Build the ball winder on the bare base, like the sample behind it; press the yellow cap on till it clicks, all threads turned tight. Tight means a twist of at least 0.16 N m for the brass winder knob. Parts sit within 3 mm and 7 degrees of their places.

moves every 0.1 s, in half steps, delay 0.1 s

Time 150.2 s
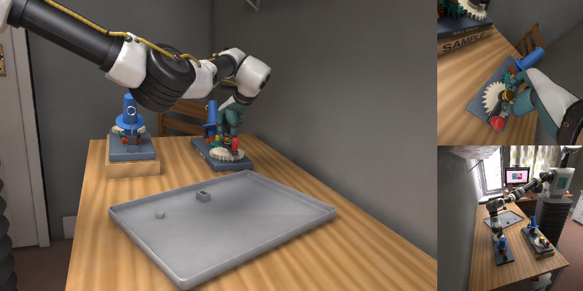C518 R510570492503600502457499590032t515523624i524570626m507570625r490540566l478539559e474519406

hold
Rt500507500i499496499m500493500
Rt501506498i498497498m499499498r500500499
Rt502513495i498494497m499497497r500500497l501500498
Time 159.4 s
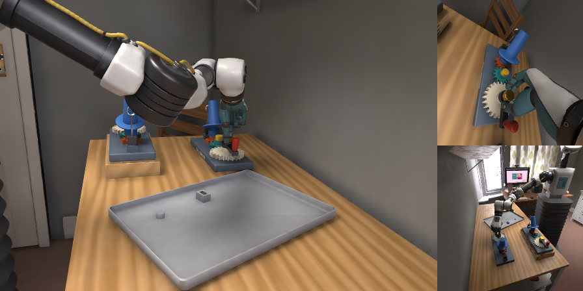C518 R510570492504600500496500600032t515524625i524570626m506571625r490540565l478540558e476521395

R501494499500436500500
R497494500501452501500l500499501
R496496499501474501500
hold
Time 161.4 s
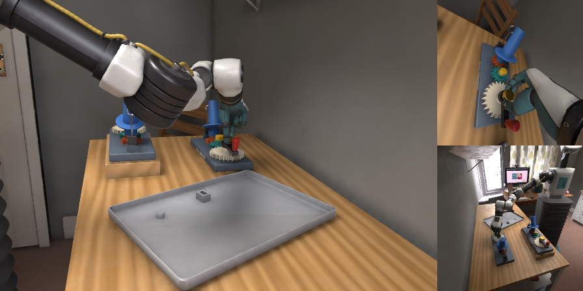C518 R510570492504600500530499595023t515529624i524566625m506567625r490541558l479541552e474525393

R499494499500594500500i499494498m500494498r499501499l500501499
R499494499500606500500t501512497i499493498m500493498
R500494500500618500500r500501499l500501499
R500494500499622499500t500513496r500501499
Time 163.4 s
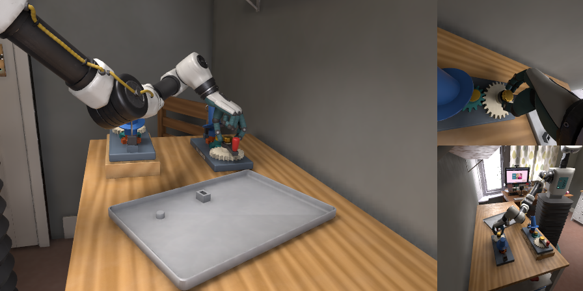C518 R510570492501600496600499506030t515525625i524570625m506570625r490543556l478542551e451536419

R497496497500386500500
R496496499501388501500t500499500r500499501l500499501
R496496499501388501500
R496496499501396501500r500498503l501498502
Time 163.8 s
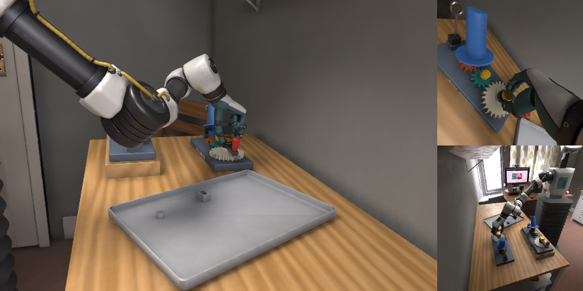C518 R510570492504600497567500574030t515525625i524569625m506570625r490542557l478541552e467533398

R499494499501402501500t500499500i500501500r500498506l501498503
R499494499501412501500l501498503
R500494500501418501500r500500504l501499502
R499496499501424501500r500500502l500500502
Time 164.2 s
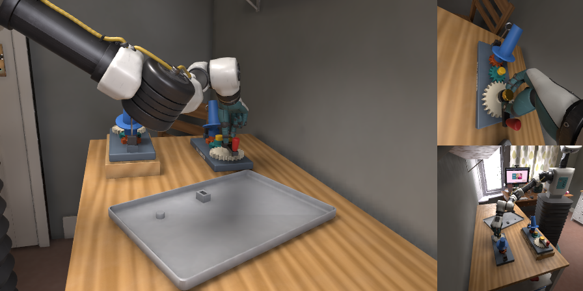C518 R510570492504600499511500599032t515524625i524570625m506570625r490540562l479539555e476522394

R499494499501430501500r500500502l500500502
R499494499501440501500r500500502
R497494500501456501500r500500502l500500502
hold
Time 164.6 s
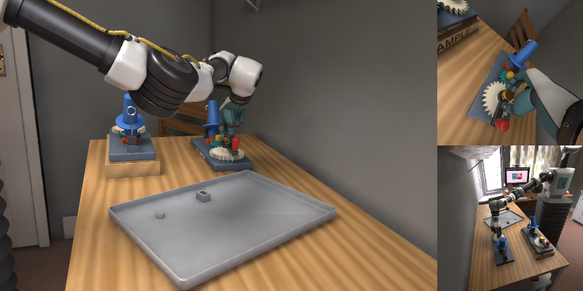C518 R510570492503600502470499595032t515524625i524570625m506570625r490540565l478539558e475520401

Rr500500501l501500502
hold
Rl500500501
Rt500507500i500494500m500494500
Rt500512500i500488500m500488500
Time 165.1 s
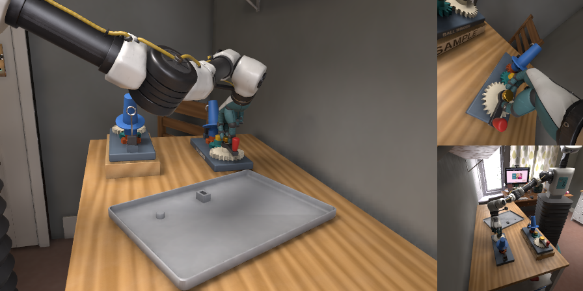C518 R510570492503600502467499595029t515525625i524569625m506568625r490540566l479539560e475519402

Rt500504500i500496500m500497500
Rt501506498i499499499m500499498r500500499l501501499
Rt501514495i498498498m500496497r500500497l501500497
Rt502517494i499494498m500493497l501500497
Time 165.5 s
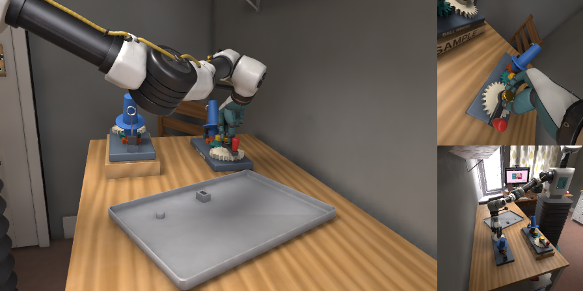C518 R510570492503600502467499595023t515529624i524566625m506567625r490540565l479539558e475519402

R497494497500502500500t501515495r500500497
R497494497500520500500t501516495i499491498m500491497r500500497l501500497
R497494497499542499500r500500497
R497494497500560497500r500500497l500500498
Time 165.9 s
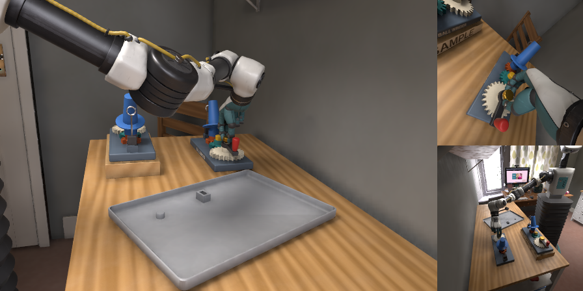C518 R510570492503600501480500598022t515530624i524566625m506566625r490540561l480539555e476520398

R497494497501570499500r500500497l500500498
R497494497503576500500
R497494500501582501500
R497494500500588500500r499501498l500501499
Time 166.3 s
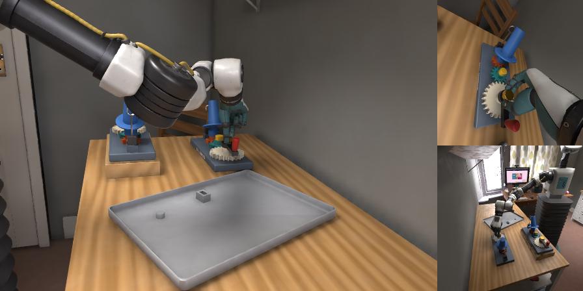C518 R510570492504600500530499595022t515530624i524566625m506566625r491540558l479539553e475525392

R497494500500598500500
R499496499499608499500
R500494500499616499500r500502499l500501499
R500494500499618499500
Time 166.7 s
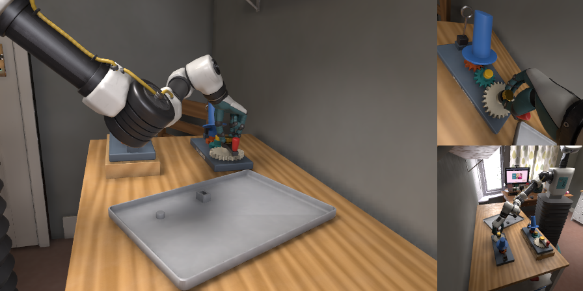C518 R510570492502600498586499551022t515529624i524565625m506566625r490541557l479540552e461536405

R499494499499616499500
R499494499499608499500
R500494497499600499500
R500494497499584499500
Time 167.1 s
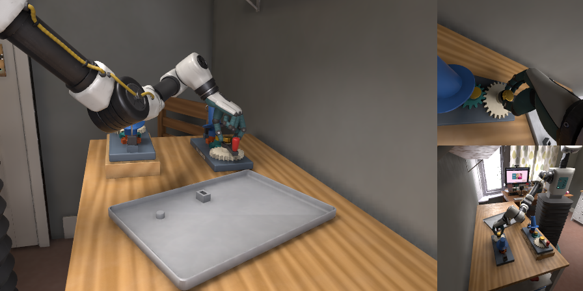C518 R510570493500600497598499478022t515529624i524565625m506566625r490542556l478541551e447532428

R500494497500566500500
R498494496500540500500
hold
hold
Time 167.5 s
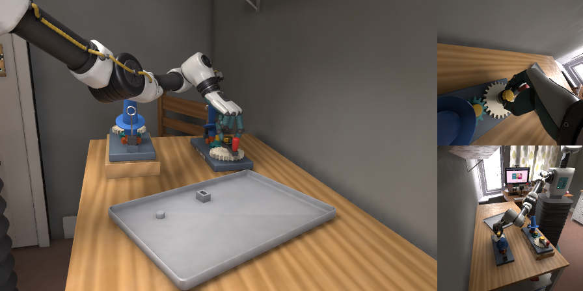C518 R510570493499600496586499449022t515529624i524565625m506566625r490542556l478541551e444523439

hold
R498494496500490500500t501510498i499496499m500495499l500501500
R497494497500478500500t500502500i500499500m500499500l500501500
R497494497500458500500t500498500i500502500m500502500l500499500
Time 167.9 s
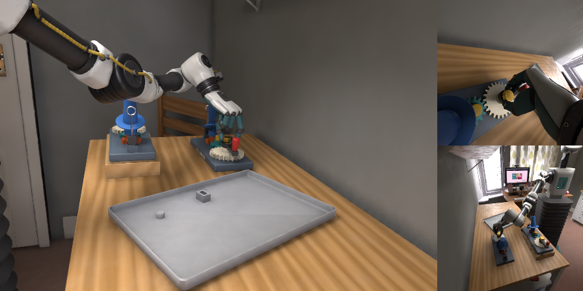C518 R510570493499600496589499455023t516528624i524565626m506566625r490543556l478542551e445526436

R498496496500438500500t499497500i500504500m500504500l500499500
R498496496500416500500t499497500m500504500
R498496496501402501500m500502500
R497496497501394501500
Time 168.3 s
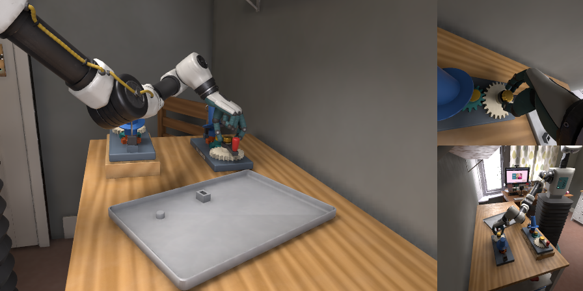C518 R510570492501600496600499506030t515525625i524569626m506570625r490543556l478541551e451536419

R497496497500392500500t500499500i500501500r500499502l500500502
R497496497500392500500r500498506l501499503
R497496497501394501500r500500505l501499506
R497496497501398501500r500499503
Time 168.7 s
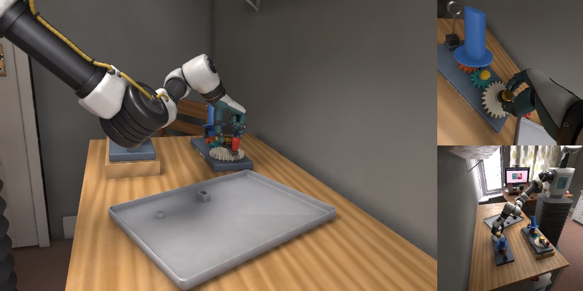C518 R510570492504600497569499572032t515524625i524570626m506570625r490541561l478540555e466533399

R497494497501404501500r500500502l501500504
R499494499501412501500r500500502l501499502
R500494500501418501500r500500502l500500502
R501496499500424503500r500500502
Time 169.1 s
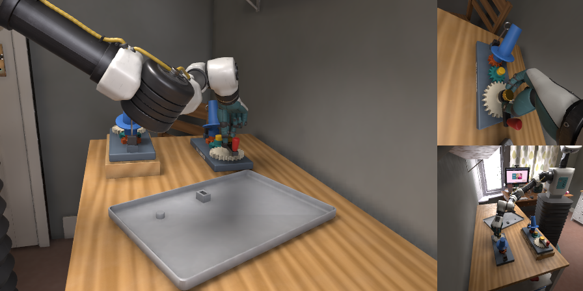C518 R510570492505600500514500599032t515524625i524570626m506570625r490541564l479539559e476523393

R501494499501434501500r500500502l500500501
R499496499501446501500
R497496497500468500500r500499501
R496496499500486500500
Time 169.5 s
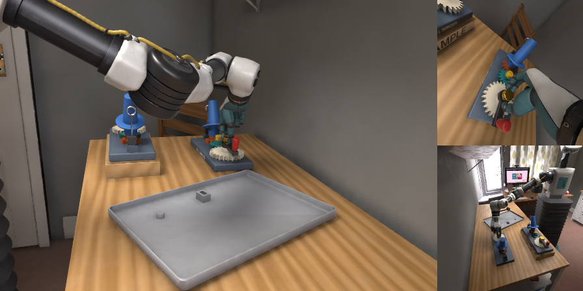C518 R510570492503600502477499597032t515524625i524570626m506570625r490541566l479539560e476520399

hold
hold
hold
Rt500511500i500489500m500489500
Rt500505499i499498499m500498499
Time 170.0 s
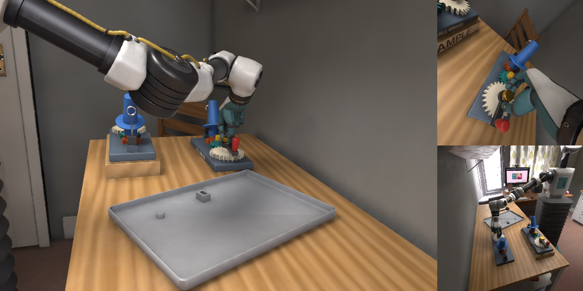C518 R510570492503600502475499597027t515526625i524568626m506568626r490540566l479539560e476520399

Rt501510497i499495498m500496498r500500498l500500498
Rt502515495i498494498m500494497r500500497l501500497
R498494496500510500500t502516495i499492498m500492497r500500497
R497494497500528500500r500500497l501501497
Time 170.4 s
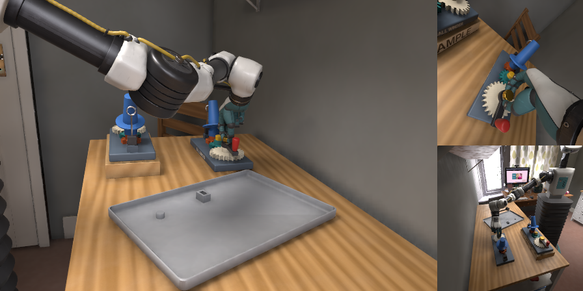C518 R510570492503600502477499597023t515529624i524566625m507567625r490540563l479539557e476520399

R497494497500548500500t501515496m499492497r500500497
R497494497500564500500r500500497l500500498
R497494497501572499500r500500497l500500498
R496494499501578499500
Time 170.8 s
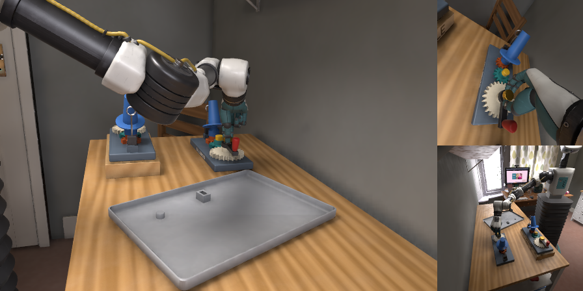C518 R510570492504600500517499599022t515530624i524566625m506567625r490540560l479540554e476523393

R497494500500588500500r500501498l500501498
R497494500500598500500
R499494499500608500500
R499494499499614499500r499501499l500501499
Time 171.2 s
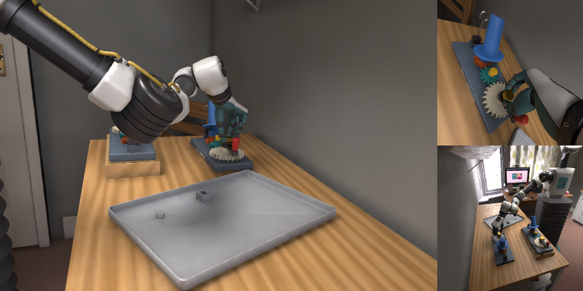C518 R510570492503600499573499568022t515530624i524566625m506567625r490541558l479541552e466534399

R499494499499618499500
R499494499499614499500
R499494499499608499500r500501499l500501499
R499494499499598499500
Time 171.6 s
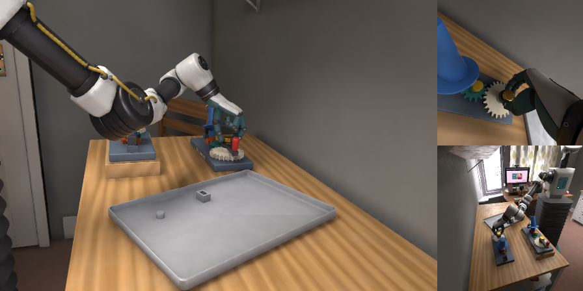C518 R510570493500600497600500496022t515529624i524566625m506566624r490542557l478542551e450535422

R499494499499584499500
R500494497499568499500
R498494496500546500500
R498494496501522499500
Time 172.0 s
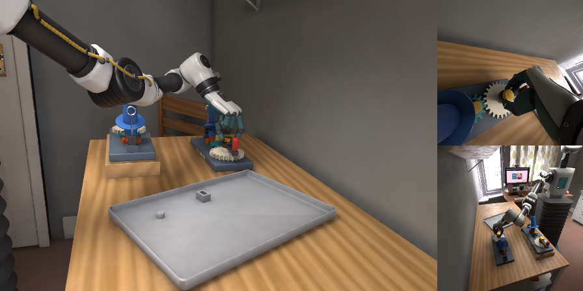C518 R510570493499600496586499450022t515529624i524566625m505566625r490542556l478542551e444523438

hold
R497494497500500500500
hold
hold
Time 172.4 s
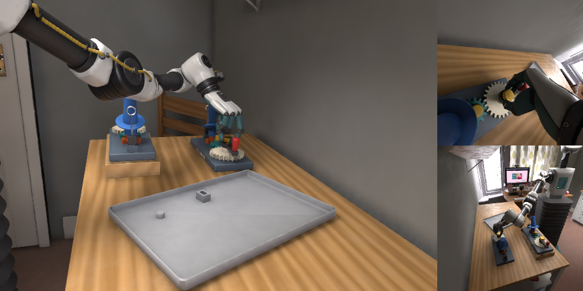C518 R510570493499600496585499447022t515529624i524566625m505566625r490542556l478542551e444522439

R497494497500490500500t501511497i499494499m500495499r500501500
R497494497500476500500t500504499i500498499m500498499
R498494496500452500500t500499500i500501500m500501500r500499500
R498494496500432500500t499497500i500503500m500503500r500499500
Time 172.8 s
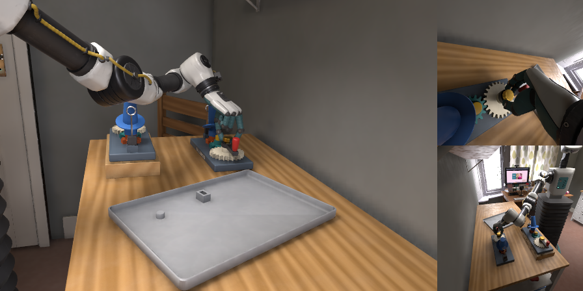C518 R510570493500600496593499462024t515528624i524567625m505567625r490542556l478542551e445528434

R498494496500412500500t499497500i500503500
R497496494500394500500m500501500
R498496493501384501500i500501500
R498496496501378501500t500498500r500499502l500499502
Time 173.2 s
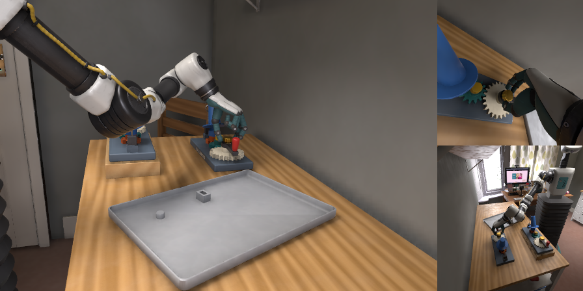C518 R510570492502600496596499530029t514526624i524569625m505569625r490542556l478542551e456538412

R497496497501380501500m501500500r500499503l500499503
R496496499500382500500m501501500r500499507l500499504
R499496499501394501500l501498506
R500494500501408501500
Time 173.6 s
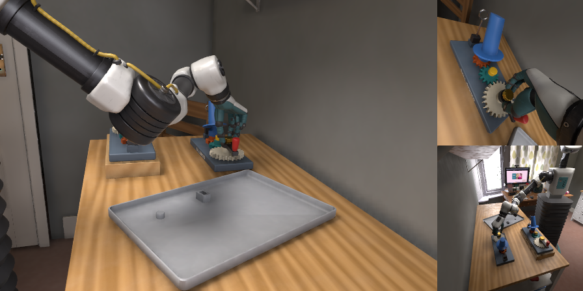C518 R510570492504600498545500589031t514524624i524570625m506570625r490540563l478540556e472528394

R501494499501418501500r500500502
R500494497501426501500i499501500r500500502
R501496499501438501500r500500502l500500501
R499496499501456501500
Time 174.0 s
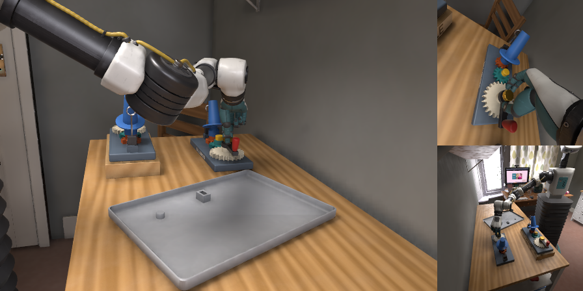C518 R510570492504600501495500600032t514524624i524570625m506570625r490540565l479539559e476521395

hold
hold
R500496497500500500500
hold
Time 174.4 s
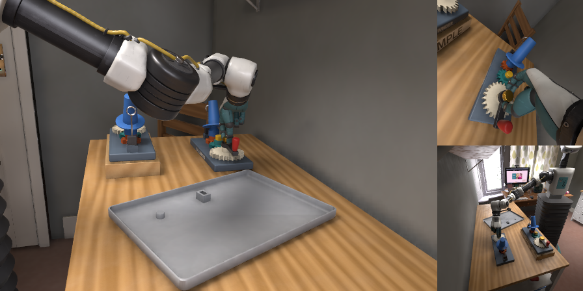C518 R510570492504600502486499599032t514524624i523571625m506570625r490540566l478539559e476520397

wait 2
Rt501501500
Rt501511500i500489500m500489500
hold
Rt500507500i500492500m500493500
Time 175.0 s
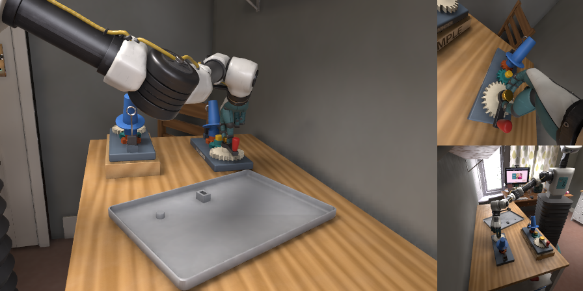C518 R510570492504600502486499599024t515528625i524567626m506566626r490540566l478539559e476520397

Rt501514496i499495498m499496497r500500499l501500499
Rt503528488i498489495m499490493r500500497l501500497
Rt504537482i497484493m499485491
R496494499500510500500t504534484r500500497l500500497
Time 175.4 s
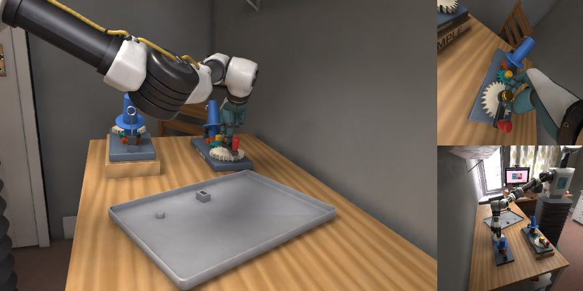C518 R510570492503600501486499599021t515530624i524566625m506565625r490540564l479539557e476520397

R496492499500526500500t504535484i497480493m500482493r500500497
R497492500500548500500l500501498
R497492500500564500500r500500497l501501498
R497494500501576499500
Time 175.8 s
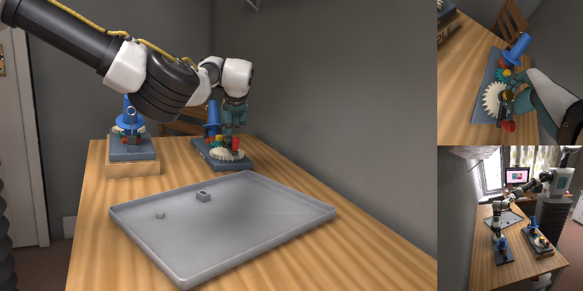C518 R510570492503600500509499600020t514530624i523565625m507565625r490540560l479540555e476523393

R497494500500584497500r500501497l500501498
R497494500499592499500
R499494501500596500500
R499494501500598500500t506536484r499501499l500501498
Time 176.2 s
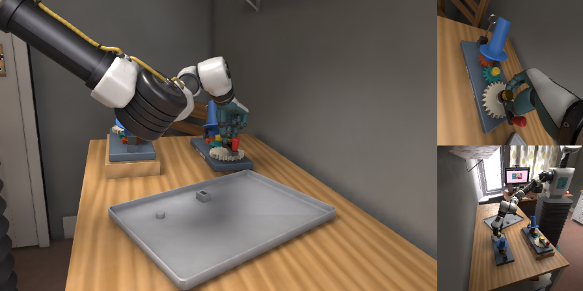C518 R510570492503600499562499578020t514530624i523565625m507564625r490541557l479541552e467533398

R500494500500596500500
R500494500499596499500
R500494500499596499500t507537483i498483494r500501499
R501492499497594500500
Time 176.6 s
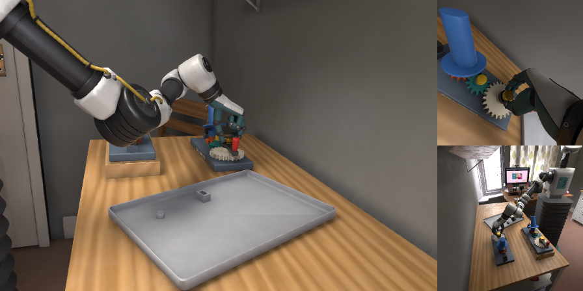C518 R510570493502600498597499524020t510530624i523564625m507565625r490542557l478542551e453537417

R500492497497576500500t513537483m498482491r500501499
R498492496499552499500
R500492494500528500500t518537483i497486495m498481491
hold
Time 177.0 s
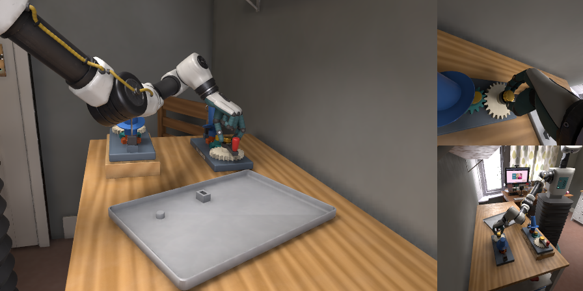C518 R510570493501600496598499478018t506531623i524562624m507565625r490543556l478542550e447532429

R498492496500504500500t520537483
R498492496
hold
Rt520538482m497480491
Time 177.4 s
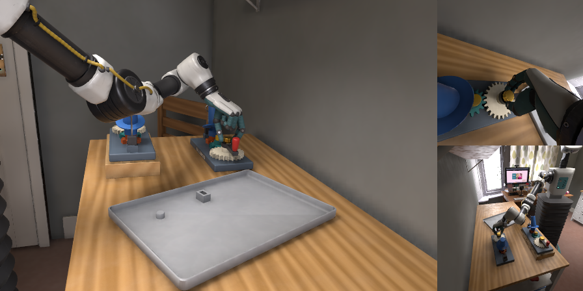C518 R510570493500600496597499476019t507530623i524563625m508565625r490543556l478542550e447532429

hold
R498492496500506500500t521538481i497485494
R500492497500514500500
R500492497500520500500t522538481i497484494m499482491
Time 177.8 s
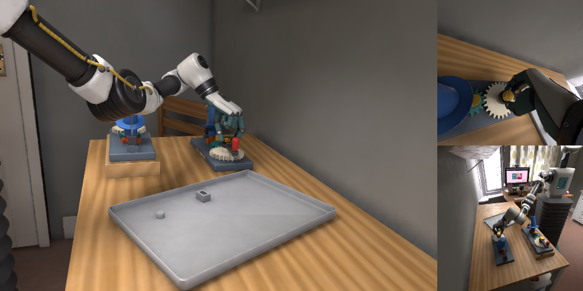C518 R510570492500600496596499473018t509530624i525563625m505562625r490543556l478542550e447531430

R500492500501522499500m500485493
R500492503501518499500i496481493m501487494
hold
hold
